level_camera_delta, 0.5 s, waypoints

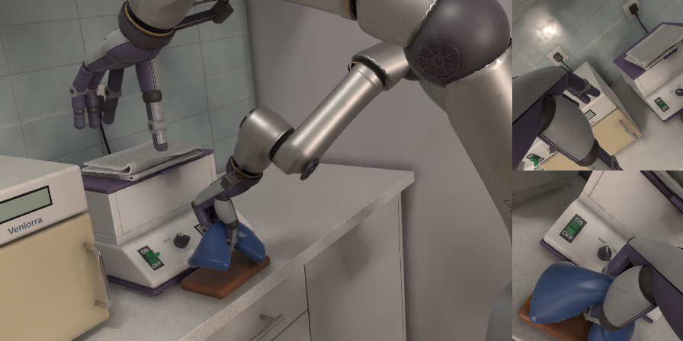R -113 423 993, 0 100 0, -82 0 57, 5, tips 17 31 137, 23 53 137, 5 51 137, -12 54 135. L -185 140 758, -14 98 14, 74 20 -65, 106, tips 17 12 136, 28 -115 137, 6 -116 138, -18 -116 134. Camera 1368, -3 27 96, 99 10 0

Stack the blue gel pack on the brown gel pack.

R499502501500500500496t500503500i500498500m500499499r500499500 L499500500500500500500
